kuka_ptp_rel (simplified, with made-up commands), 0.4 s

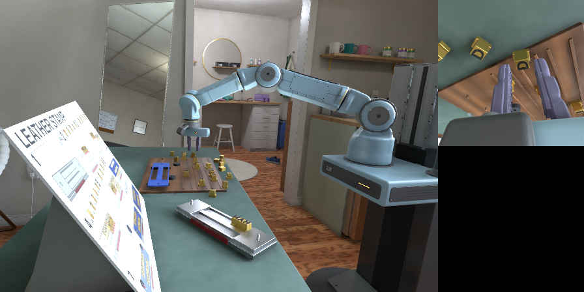R joints 33 68 15 50 -37 76 71, 678 -317 50, -1 0 -100, -93 37 1, 25. Torso joints 524. Base. Camera 843 825 312, -24 -95 -21, -97 24 4

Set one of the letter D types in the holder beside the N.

PTP_REL {A1 0.02, A2 0.27, A3 -0.01, A4 0.15, A5 0.16, A6 -0.30, A7 0.21}
